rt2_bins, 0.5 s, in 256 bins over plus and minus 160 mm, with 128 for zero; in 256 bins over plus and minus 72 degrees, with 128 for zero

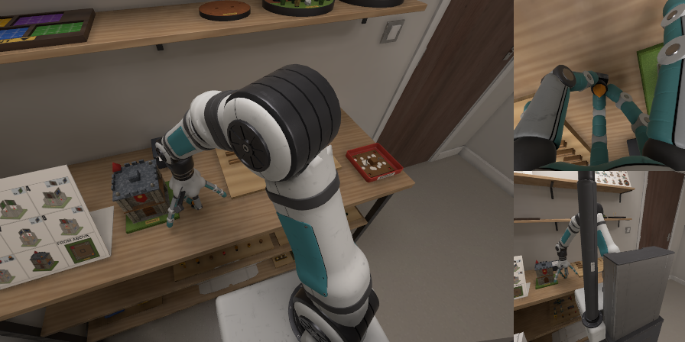R 485 232 59, 0 0 -100, 95 30 0, 14, tips 0 -16 146, 97 -32 141, 9 12 147, -9 12 146, -95 -31 143. Base. Head -18 49. Camera 16 165 716, 62 -20 -76, -30 -95 0

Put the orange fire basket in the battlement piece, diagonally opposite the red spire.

0 139 154 211 128 128 158 255 128 128 128 124 129 130 128 128 128 128 128 128 128 128 127 128 128 128 128 128
